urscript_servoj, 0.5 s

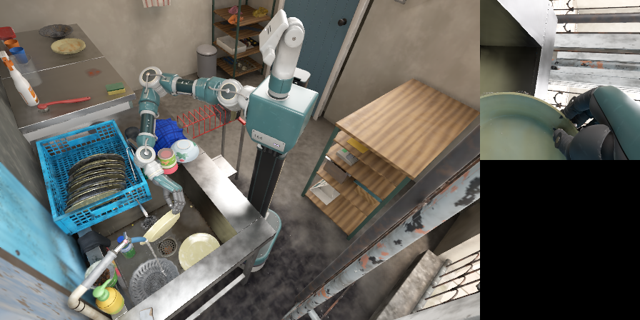R joints 46 81 -74 113 -39 37 34, 439 -196 395, 65 36 -67, -46 89 4, 0, tips 17 58 119, 21 71 125, 4 68 125, -12 64 120, -28 67 109. Torso joints 733. Base. Camera 771 194 1251, -61 -26 -75, -48 87 9
servoj([0.8019, 1.4218, -1.2842, 1.9675, -0.6888, 0.6372, 0.5911])
rq_move(255)
set_thumb([0.017, 0.058, 0.119])
set_index([0.021, 0.071, 0.125])
set_middle([0.004, 0.068, 0.125])
set_ring([-0.012, 0.064, 0.120])
set_little([-0.028, 0.067, 0.109])
set_torso([0.733])
set_base([0.000, 0.000, 0.0000])

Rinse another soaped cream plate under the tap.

servoj([0.6071, 1.4711, -1.1984, 1.9582, 0.0112, 0.6073, 0.1318])
set_thumb([0.018, 0.075, 0.108])
set_index([0.020, 0.058, 0.122])
set_middle([0.004, 0.062, 0.123])
set_ring([-0.012, 0.063, 0.120])
set_base([0.000, 0.000, 0.0002])
